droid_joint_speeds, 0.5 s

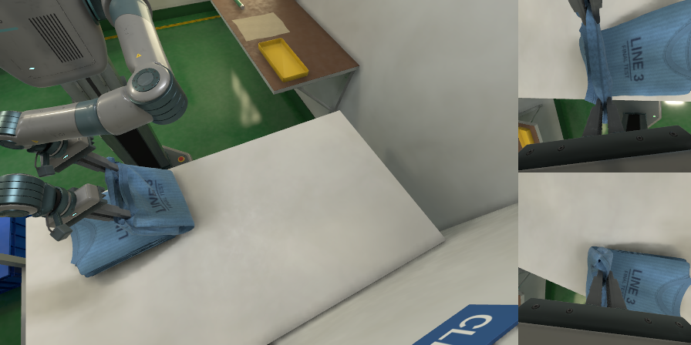R joints 81 27 -91 102 86 -67 74, 584 4 236, 0 35 -94, 0 -94 -35, 10. L joints 88 3 -103 115 90 -98 113, 406 3 236, 0 34 -94, 0 -94 -34, 10. Torso joints 855. Base. Camera 952 233 921, -42 26 -87, 45 89 5

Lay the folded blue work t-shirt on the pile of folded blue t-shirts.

[-0.07, 0.11, -0.03, 0.01, -0.04, 0.03, -0.10, 0.95, -0.08, -0.13, -0.04, -0.17, -0.06, 0.03, -0.02, 0.95, 0.000, 0.000, 0.000, 0.000]
